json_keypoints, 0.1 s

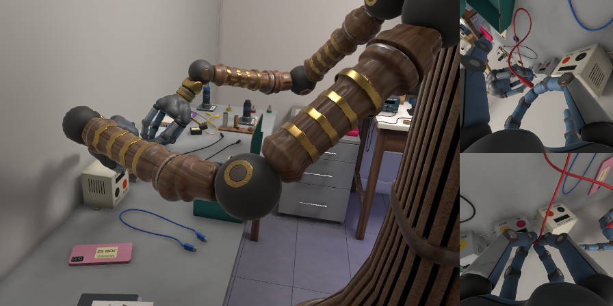R 746 -117 937, 47 44 -77, 60 48 64, 4, tips 0 -11 177, 7 9 175, -9 13 177, -14 -9 178. L 744 41 983, -3 -82 -57, 2 57 -82, 0, tips 0 7 163, 118 0 176, 0 -8 163, -117 0 176. Base. Camera 330 1024 1465, 13 -90 -42, -99 -16 5
{"right": {"points": [689.8, -169.8, 1029.5, 738.4, -123.2, 929.4, 752.8, -111.7, 944.6], "thumb": [0.0, -10.6, 176.9], "index": [7.2, 9.1, 175.3], "middle": [-9.4, 12.8, 176.6], "ring": [-13.9, -9.3, 177.9]}, "left": {"points": [747.9, 140.1, 1051.7, 744.4, 47.1, 975.2, 743.9, 35.8, 991.6], "thumb": [0.0, 6.7, 162.5], "index": [117.5, -0.1, 175.9], "middle": [-0.5, -7.8, 162.7], "ring": [-117.2, 0.0, 176.1]}, "base": [0.0, 0.0, 0.000]}

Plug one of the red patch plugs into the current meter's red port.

{"right": {"points": [689.3, -170.4, 1011.5, 739.5, -123.1, 912.8, 751.6, -113.6, 925.5], "thumb": [0.0, 16.2, 157.4], "index": [-28.8, 0.1, 145.3], "middle": [-0.2, -25.8, 144.9], "ring": [28.1, 0.5, 144.1]}, "left": {"points": [747.8, 139.9, 1043.1, 744.6, 47.3, 966.3, 744.2, 35.9, 982.6], "thumb": [0.0, -9.3, 147.5], "index": [116.8, -0.1, 176.2], "middle": [0.5, 17.2, 138.7], "ring": [-116.6, 0.0, 176.3]}}
